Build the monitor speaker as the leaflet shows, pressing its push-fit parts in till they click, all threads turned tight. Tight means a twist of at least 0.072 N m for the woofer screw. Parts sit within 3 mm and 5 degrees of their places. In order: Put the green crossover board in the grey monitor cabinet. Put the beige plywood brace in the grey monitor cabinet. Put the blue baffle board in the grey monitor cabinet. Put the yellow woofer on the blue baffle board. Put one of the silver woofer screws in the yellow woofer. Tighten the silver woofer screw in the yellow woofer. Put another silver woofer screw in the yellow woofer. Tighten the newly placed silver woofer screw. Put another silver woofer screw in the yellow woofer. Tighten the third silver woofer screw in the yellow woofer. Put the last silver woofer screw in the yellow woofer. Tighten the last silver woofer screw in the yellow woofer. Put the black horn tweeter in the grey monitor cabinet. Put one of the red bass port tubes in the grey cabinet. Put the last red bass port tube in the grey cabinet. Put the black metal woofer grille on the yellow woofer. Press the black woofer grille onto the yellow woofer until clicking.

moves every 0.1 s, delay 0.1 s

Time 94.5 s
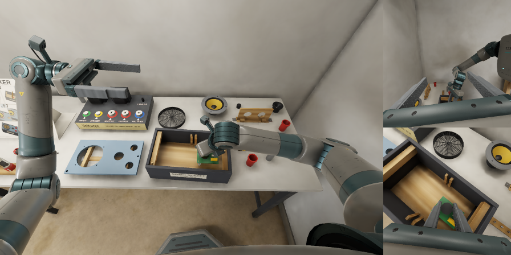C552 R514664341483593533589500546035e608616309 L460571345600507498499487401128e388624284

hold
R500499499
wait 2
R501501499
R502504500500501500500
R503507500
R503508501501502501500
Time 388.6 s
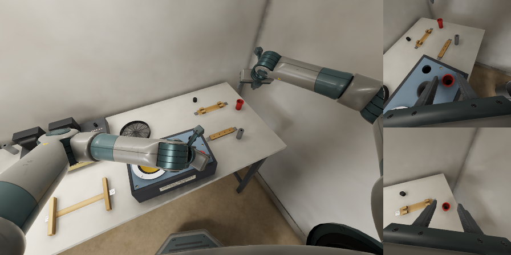C552 R569638420503583556600500494066e625574320 L509649331532581549583500445056e405607311

R499542507483499501500 L459482509499507501500
R499536505485500501500 L446485516499510501500e433461484
R499527503489500501500 L439488521499511501500e425456477
R499514501494500500500 L434489524499513501500
L433490525499513501500
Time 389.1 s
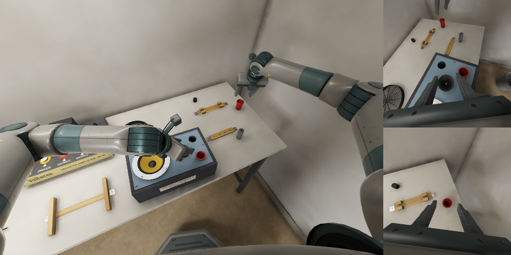C552 R569653423502592539600500494066e616577326 L492643336536582544577501436056e386596306

R500501499 L432490526499513501500
L432491526499513501500e443457461
L432491526499513501500e451459462
L432491527499513501500e459461465
L432491527499512501500e466465468
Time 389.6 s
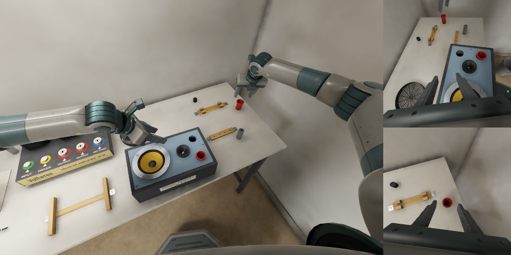C552 R570654423502593538600500495066e614578327 L466640347542584535564501423056e361579292

L433490526500512501500
L437491524500512501500
L444492521500511501500
L456493517500509501500
L469495511500506501500
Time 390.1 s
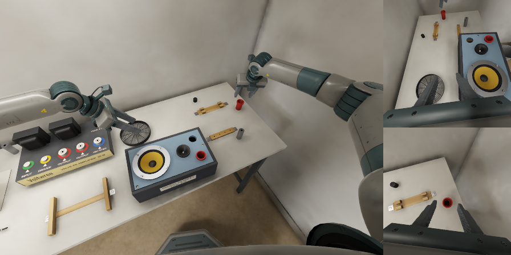C552 R570654423502593538600500495066e615578327 L441637357546585528551501414056e350567280

L482497506
L492498502500502501500
hold
hold
hold
